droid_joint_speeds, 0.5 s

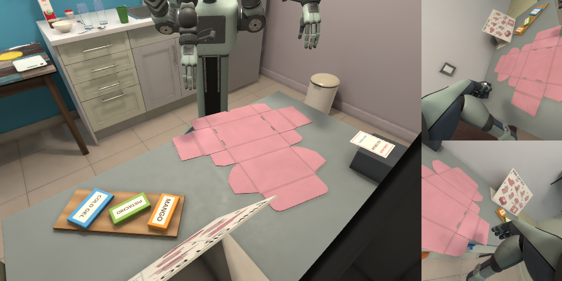R joints 141 9 50 100 51 -8 -2, 541 -56 991, 0 0 -100, 100 0 0, 81, tips 13 -10 103, 18 89 104, 3 90 105, -11 90 102. L joints 160 -16 -59 112 -59 -22 -4, 446 340 1086, 0 0 -100, -100 0 0, 81, tips 13 10 103, 18 -89 104, 3 -89 105, -11 -90 102. Torso joints 641. Base. Camera 1330 21 1379, -76 -2 -65, -1 100 -3

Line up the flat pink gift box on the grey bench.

[0.01, 0.00, 0.00, 0.01, 0.00, 0.00, 0.01, 0.00, 0.000, 0.000, 0.000, 0.000, 0.000, 0.000, 0.000, 0.000, 0.000, 0.000, 0.000, 0.000, 0.00, 0.00, -0.01, 0.01, 0.00, 0.00, -0.01, 0.00, 0.000, 0.000, 0.000, 0.000, 0.000, 0.000, 0.000, 0.000, 0.000, 0.000, 0.000, 0.000, 0.000, 0.121, -0.254, 0.471]
